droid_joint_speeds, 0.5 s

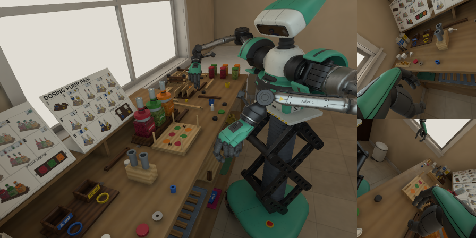R joints 63 115 -63 123 135 -59 -64, 323 -361 205, 5 4 -100, 47 88 6, 34, tips 15 22 125, 23 71 126, 6 71 125, -10 40 66, -22 39 59. L joints 114 84 -105 122 71 -64 42, 464 315 206, -1 -1 -100, -100 1 1, 38, tips 15 -20 125, 24 -73 125, 7 -73 126, -10 -40 66, -21 -39 60. Torso joints 308. Base. Camera 735 817 670, -19 -85 -48, -96 27 -10

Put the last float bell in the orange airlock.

[0.01, 0.38, -0.55, 0.26, -0.06, 0.09, -0.61, 0.65, 0.000, 0.000, 0.000, 0.000, 0.000, 0.000, 0.000, 0.000, 0.000, 0.000, 0.000, 0.000, 0.000, 0.000, 0.000, 0.00, 0.00, 0.00, 0.00, 0.00, 0.00, 0.00, 0.60, 0.000, 0.000, 0.000, 0.000, 0.000, 0.000, 0.000, 0.000, 0.000, 0.000, 0.000, 0.000, 0.000, 0.000, 0.000, 0.000, 0.000, 0.000, 0.000]
